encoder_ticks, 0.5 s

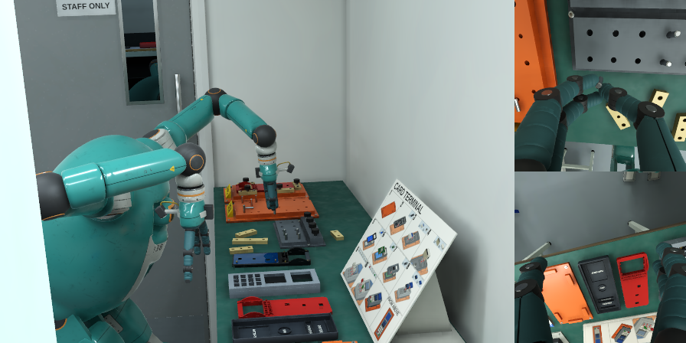R joints 121 120 -79 134 114 -93 -49, 326 -368 170, 0 1 -100, 0 100 1, 126, tips 0 -75 146, 12 74 147, -12 74 147. L joints 137 94 -112 126 -84 75 -24, 431 308 86, 7 8 -99, 17 -98 -7, 0, tips 0 7 145, 12 -10 147, -12 -4 144. Torso joints 384. Base. Camera 640 -1674 720, -12 96 -25, 99 12 -4
3428,3415,1153,3568,3341,992,1492,126,0,-75,146,12,74,147,-12,74,147,3604,3114,772,3482,1092,2900,1772,0,0,7,145,12,-10,147,-12,-4,144,384,0,0,2048

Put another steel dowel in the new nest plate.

3428,3415,1153,3568,3341,992,1493,126,0,-75,146,12,74,147,-12,74,147,3581,3352,786,3546,1033,2976,1720,0,0,-1,142,12,-2,144,-12,-2,143,384,0,0,2048
